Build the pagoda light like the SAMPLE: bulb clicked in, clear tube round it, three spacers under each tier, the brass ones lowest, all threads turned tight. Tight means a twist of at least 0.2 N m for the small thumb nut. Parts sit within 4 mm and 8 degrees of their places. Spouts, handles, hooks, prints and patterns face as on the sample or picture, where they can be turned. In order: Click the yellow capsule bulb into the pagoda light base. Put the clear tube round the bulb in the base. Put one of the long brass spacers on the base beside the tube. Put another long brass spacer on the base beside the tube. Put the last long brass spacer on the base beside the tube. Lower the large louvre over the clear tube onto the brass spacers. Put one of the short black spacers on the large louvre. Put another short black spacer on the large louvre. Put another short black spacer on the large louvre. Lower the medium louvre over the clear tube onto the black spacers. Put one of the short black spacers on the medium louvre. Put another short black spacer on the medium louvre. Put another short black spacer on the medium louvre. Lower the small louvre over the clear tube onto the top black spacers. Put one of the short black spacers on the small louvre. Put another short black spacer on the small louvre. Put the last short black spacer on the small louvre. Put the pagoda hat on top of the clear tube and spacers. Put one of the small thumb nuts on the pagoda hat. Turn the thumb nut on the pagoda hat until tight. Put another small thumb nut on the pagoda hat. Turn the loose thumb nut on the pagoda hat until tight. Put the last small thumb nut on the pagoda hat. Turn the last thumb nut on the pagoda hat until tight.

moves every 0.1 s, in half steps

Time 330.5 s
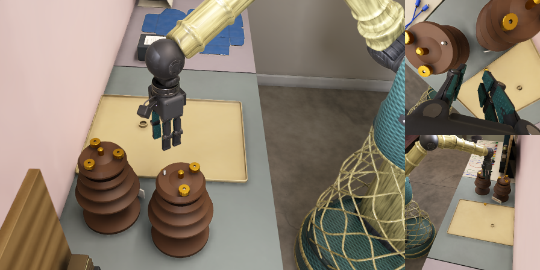C544 R484674431499600500443500582037e574568494

R483572570500478500500
R486578563500478500500
R487584561502480500500
R488588551502482500500
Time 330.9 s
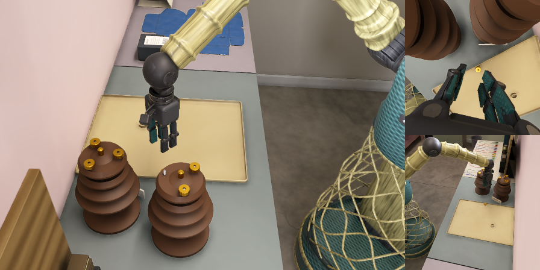C544 R480692445500600500431500572037e567573503

R490592541500482500500
R491594535500482500500
R494598529500484500500
R496598520500486502500e464548507
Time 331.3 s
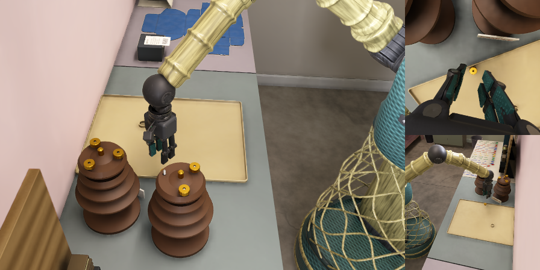C544 R479713452500600500422500563037e559582506

R498588510500488502500e469546502
R499562504e478536496
R502538502500498500500
R502516500
